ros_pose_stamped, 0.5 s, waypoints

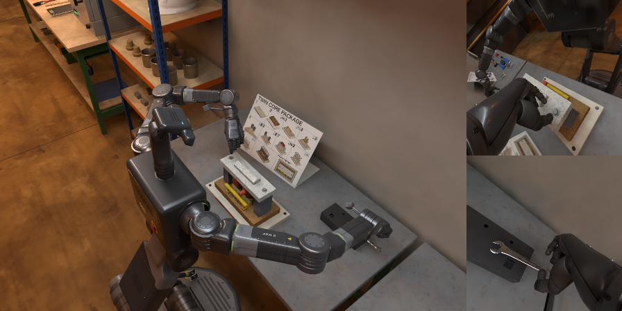R 638 -437 940, 0 0 -100, 100 3 0, 20, tips 17 22 106, 17 72 108, 6 44 74, -10 40 66, -21 39 60. L 363 162 1099, 0 0 -100, 41 91 0, 13, tips 15 -27 125, 15 -67 126, 6 -44 74, -10 -40 66, -21 -39 59. Base. Camera -285 -828 2185, 40 60 -69, 83 -56 0
right_pose: {position: {x: 0.6382, y: -0.4368, z: 0.9398}, orientation: {x: 0.696, y: 0.718, z: 0.000, w: 0.002}}
right_gripper: {position: 0.0203}
right_thumb: {thumb_x: 0.0165, thumb_y: 0.0225, thumb_z: 0.1061}
right_index: {index_x: 0.0168, index_y: 0.0717, index_z: 0.1077}
right_middle: {middle_x: 0.0064, middle_y: 0.0438, middle_z: 0.0741}
right_ring: {ring_x: -0.0099, ring_y: 0.0400, ring_z: 0.0658}
right_little: {little_x: -0.0211, little_y: 0.0387, little_z: 0.0598}
left_pose: {position: {x: 0.3634, y: 0.1624, z: 1.0990}, orientation: {x: 0.211, y: 0.978, z: -0.001, w: 0.001}}
left_gripper: {position: 0.0131}
left_thumb: {thumb_x: 0.0147, thumb_y: -0.0270, thumb_z: 0.1247}
left_index: {index_x: 0.0148, index_y: -0.0667, index_z: 0.1259}
left_middle: {middle_x: 0.0064, middle_y: -0.0436, middle_z: 0.0738}
left_ring: {ring_x: -0.0100, ring_y: -0.0402, ring_z: 0.0659}
left_little: {little_x: -0.0214, little_y: -0.0395, little_z: 0.0594}
base: {forward: 0.0000, left: 0.0000, turn_left: 0.000}

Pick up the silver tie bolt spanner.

right_pose: {position: {x: 0.6387, y: -0.4395, z: 0.9398}, orientation: {x: 0.694, y: 0.720, z: -0.001, w: 0.001}}
right_gripper: {position: 0.0303}
right_thumb: {thumb_x: 0.0175, thumb_y: 0.0135, thumb_z: 0.1181}
right_index: {index_x: 0.0168, index_y: 0.0847, index_z: 0.1212}
right_middle: {middle_x: 0.0054, middle_y: 0.0478, middle_z: 0.0941}
right_ring: {ring_x: -0.0100, ring_y: 0.0402, ring_z: 0.0658}
right_little: {little_x: -0.0207, little_y: 0.0387, little_z: 0.0598}
left_pose: {position: {x: 0.3634, y: 0.1623, z: 1.0989}, orientation: {x: 0.203, y: 0.979, z: -0.002, w: 0.002}}
left_gripper: {position: 0.0129}
left_thumb: {thumb_x: 0.0150, thumb_y: -0.0264, thumb_z: 0.1249}
left_index: {index_x: 0.0141, index_y: -0.0665, index_z: 0.1255}
left_middle: {middle_x: 0.0066, middle_y: -0.0435, middle_z: 0.0740}
left_ring: {ring_x: -0.0101, ring_y: -0.0402, ring_z: 0.0661}
left_little: {little_x: -0.0214, little_y: -0.0394, little_z: 0.0601}
base: {forward: -0.0001, left: 0.0001, turn_left: 0.001}
